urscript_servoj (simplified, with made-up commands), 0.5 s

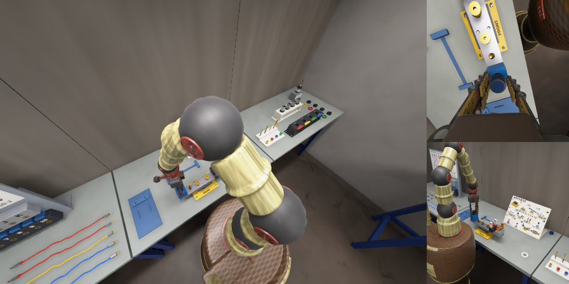R joints -21 -2 39 115 1 28 125, 396 144 1020, -1 1 -100, -96 27 1, 40. Torso joints 337. Base. Camera 39 152 1822, 52 -35 -78, -55 -84 0
servoj([-0.3660, -0.0366, 0.6808, 2.0110, 0.0233, 0.4846, 2.1889])
rq_move(177)
set_torso([0.337])
set_base([0.000, 0.000, 0.0000])

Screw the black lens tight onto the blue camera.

servoj([-0.3654, -0.0378, 0.6872, 2.0032, 0.0221, 0.4902, 1.1426])
set_base([0.000, 0.000, 0.0002])
